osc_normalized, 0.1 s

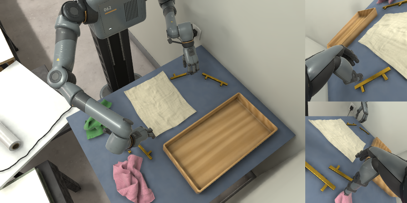R 613 -221 904, 0 0 -100, -17 99 0, 96, tips 17 -13 122, 29 106 123, 6 107 125, -18 107 121. L 394 228 890, 0 0 -100, -98 19 0, 36, tips 17 -20 123, 26 -73 124, 6 -73 125, -15 -73 121. Base. Camera 984 -365 1938, -43 26 -87, 54 84 -1

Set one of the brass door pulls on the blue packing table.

[-0.004, 0.002, 0.000, 0.000, 0.000, 0.000, -1.00, 0.000, 0.022, 0.006, 0.000, -0.015, 0.003, 0.000, -0.006, 0.000, 0.000, -0.018, 0.000, -0.006, -0.001, 0.000, 0.000, 0.000, 0.000, 0.24, 0.000, 0.000, 0.000, 0.000, 0.000, 0.000, 0.000, 0.000, 0.000, 0.000, 0.000, 0.000, 0.000, 0.000, 0.000]
